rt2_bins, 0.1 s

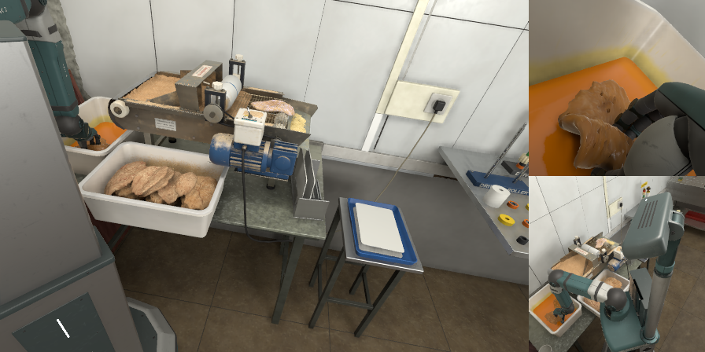R 485 -277 782, 11 -3 -99, 78 -61 10, 38, tips 16 24 123, 21 76 125, 4 77 124. Base. Camera -619 -56 1465, 53 -60 -60, -68 -72 12

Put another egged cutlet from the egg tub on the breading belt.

0 129 127 129 128 128 128 191 128 127 129 128 128 128 128 128 128 128 128 128
